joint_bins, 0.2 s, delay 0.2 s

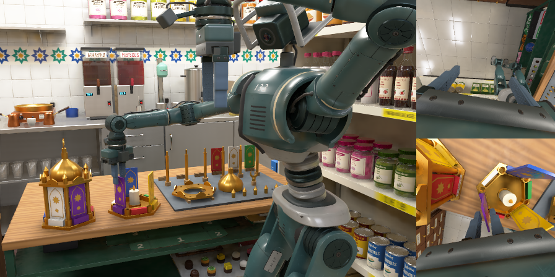R joints 66 49 -70 78 75 -89 75, 529 -333 134, 0 0 -100, -75 -66 0, 20. L joints 9 124 20 110 133 -102 28, 305 359 484, 0 0 -100, 0 -100 0, 110. Torso joints 440. Base. Camera 429 1016 538, -17 -97 -19, -99 17 -1

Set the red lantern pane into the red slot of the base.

136 132 133 135 132 116 130 46 128 128 128 128 128 128 128 255 128 128 128 128
